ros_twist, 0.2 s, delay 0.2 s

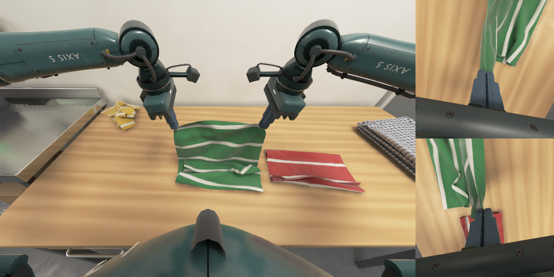R 449 -165 1026, 18 13 -98, 98 1 18, 2. L 450 100 1023, 16 -11 -98, -99 0 -16, 1. Base. Head 0 43. Camera 112 0 1281, 73 0 -68, 0 -100 0

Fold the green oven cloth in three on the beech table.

right_twist: {linear: {x: -0.117, y: -0.005, z: 0.127}, angular: {x: 0.03, y: -0.11, z: 0.00}}
right_gripper: {position: 0.000}
left_twist: {linear: {x: -0.117, y: 0.001, z: 0.125}, angular: {x: -0.01, y: -0.09, z: 0.00}}
left_gripper: {position: 0.002}
cmd_vel: {linear: {x: 0.000, y: 0.000}, angular: {z: 0.00}}
head: {pan: 0.00, tilt: 0.00}
